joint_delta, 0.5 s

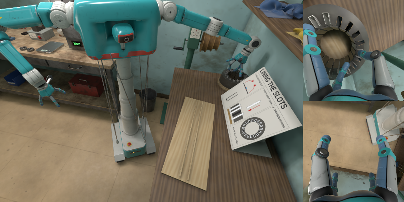R joints -11 91 -48 120 65 -51 8, 103 -485 918, -25 2 -97, 87 45 -21, 126, tips 0 -73 123, 72 0 123, 0 72 123, -72 0 123. L joints 9 74 -8 26 -93 91 -156, 188 779 1011, -6 -25 -97, -12 -96 26, 33, tips 0 23 123, 96 0 108, 0 -24 123, -96 0 108. Torso joints 652. Base. Camera 933 -71 1605, -67 21 -71, 26 96 3

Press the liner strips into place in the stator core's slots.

Rt500500500i500500500m500500500r500500500 L514492492477492492487501t500500499i500500500m500500500r501500500 B500500500
